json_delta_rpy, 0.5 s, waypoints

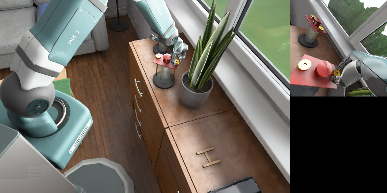R 616 -261 161, -1 0 -100, 89 -46 -1, 10, tips 15 29 124, 15 63 125, 6 45 64. Base. Camera -91 -354 810, 56 19 -80, 37 -93 3

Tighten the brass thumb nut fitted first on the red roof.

{"arm": {"position": {"x": -0.1, "y": -0.2, "z": 0.1}, "rotation": {"roll": 0.2, "pitch": -0.1, "yaw": 0.1}, "grip": 0.14, "thumb": {"thumb_x": -12.3, "thumb_y": -0.8, "thumb_z": 0.1}, "index": {"index_x": 12.3, "index_y": 0.8, "index_z": 0.0}, "middle": {"middle_x": 0.0, "middle_y": 0.0, "middle_z": 4.7}}, "base": {"forward": 0.1, "left": -0.1, "turn_left": 0.0}}
